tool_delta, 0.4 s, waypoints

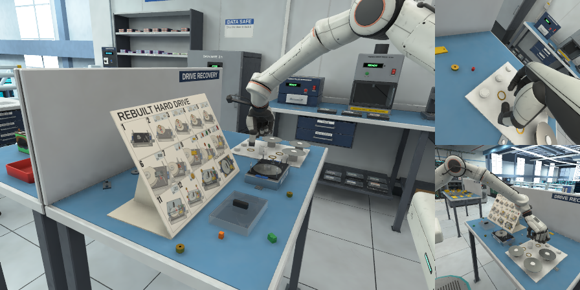R 166 339 1066, 0 100 -1, 24 1 97, 22, tips 23 36 154, 24 96 156, 9 62 105, -14 57 94, -30 56 84. Base. Camera 369, 1 31 95, 100 -4 0

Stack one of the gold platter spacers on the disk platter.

R504514517496500508499t501502500i500500500m500500501r500500500l500500500 B500500500
